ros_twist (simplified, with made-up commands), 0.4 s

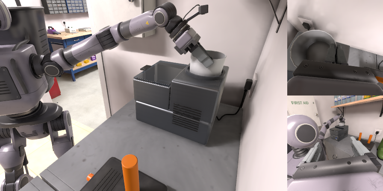R 287 -89 439, -8 99 -7, 99 8 8, 94. L 392 831 311, 43 61 -66, 81 -59 -2, 9. Camera 839 519 479, -85 17 -50, 21 98 -2

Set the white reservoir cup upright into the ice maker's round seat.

right_twist: {linear: {x: 0.000, y: 0.000, z: 0.000}, angular: {x: 0.00, y: 0.00, z: 0.00}}
right_gripper: {position: 0.094}
left_twist: {linear: {x: -0.003, y: -0.004, z: 0.006}, angular: {x: 0.00, y: 0.00, z: 0.00}}
left_gripper: {position: 0.033}
